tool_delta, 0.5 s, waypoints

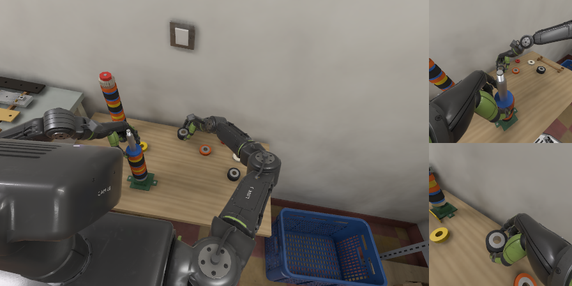R -36 795 653, -49 87 -9, -18 0 98, 34, tips 15 12 124, 15 77 125, 6 45 63, -10 42 57, -22 42 51. L -198 632 434, 46 87 -19, -38 -1 -93, 31, tips 15 -15 124, 14 -77 125, 7 -45 63, -10 -42 56, -22 -42 51. Base. Camera 868, 10 79 60, 99 -13 0

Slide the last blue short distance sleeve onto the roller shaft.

R591454428508501486485t501515498i501485497m500500500r500500499l501499501 L428512470504499493516t500511500i501488500m500501510r500502509l501502507
